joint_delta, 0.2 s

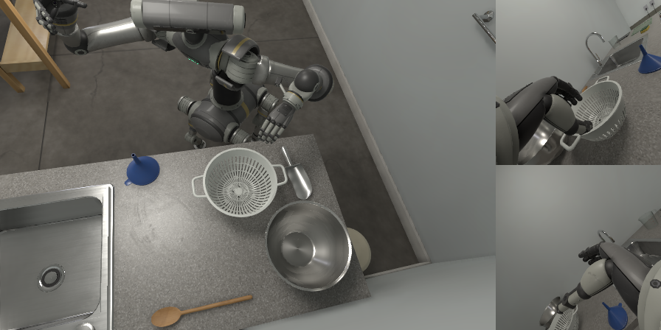R joints 111 39 -10 116 -93 69 -82, 588 -110 436, -6 100 -3, 99 7 10, 81, tips 13 -10 103, 18 89 104, 3 90 105, -11 90 102, -24 88 86. L joints 148 129 -66 134 105 -65 9, 443 431 200, 46 -8 -88, -89 1 -46, 40, tips 13 -13 104, 18 -66 105, 3 -66 105, -10 -66 102, -23 -68 91. Torso joints 111. Camera 884 581 908, -40 -17 -90, -55 83 9

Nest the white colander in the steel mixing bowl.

R500500500500500500500500 L484480472495491496424501t500500500i500500500m500500500r500500500l500500500
